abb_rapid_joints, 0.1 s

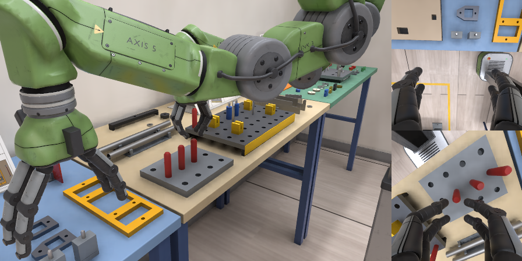R joints -40 14 20 77 124 143 104, 437 102 972, 0 0 -100, 50 87 0, 28, tips 18 -22 147, 18 22 146, -18 22 147, -18 -22 147. L joints 66 -14 77 48 58 -145 82, 255 586 1053, 0 0 -100, 0 -100 0, 126, tips 18 74 147, 18 -74 147, -18 -74 147, -18 74 147. Torso joints 848. Base. Camera -111 759 1322, 58 -72 -38, -78 -63 -1
T_ROB_R: MoveAbsJ [-40.0,14.0,19.8,76.7,123.8,142.9,103.8], vmax, fine, tool0;
T_ROB_R: g_MoveTo 27.8;
T_ROB_R: Set_thumb [18.3,-22.2,146.6];
T_ROB_R: Set_index [18.4,21.6,146.3];
T_ROB_R: Set_middle [-18.4,21.9,146.6];
T_ROB_R: Set_ring [-18.4,-21.6,146.6];
T_ROB_L: MoveAbsJ [65.8,-13.9,77.1,48.4,57.9,-145.2,82.1], vmax, fine, tool0;
T_ROB_L: g_MoveTo 126.1;
T_ROB_L: Set_thumb [18.4,74.0,146.6];
T_ROB_L: Set_index [18.4,-74.1,146.5];
T_ROB_L: Set_middle [-18.4,-74.1,146.5];
T_ROB_L: Set_ring [-18.4,74.1,146.5];
Set_torso [847.5];
Set_base [0.0,0.0,0.0];

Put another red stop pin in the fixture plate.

T_ROB_R: MoveAbsJ [-40.0,14.0,19.6,76.8,124.1,142.5,104.0], vmax, fine, tool0;
T_ROB_R: g_MoveTo 28.4;
T_ROB_R: Set_thumb [18.3,-22.6,146.6];
T_ROB_R: Set_index [18.4,21.7,146.3];
T_ROB_R: Set_middle [-18.4,22.2,146.7];
T_ROB_R: Set_ring [-18.4,-21.0,145.9];
T_ROB_L: MoveAbsJ [65.9,-13.8,77.0,48.3,57.9,-145.2,82.0], vmax, fine, tool0;
Set_base [0.0,-0.1,0.0];
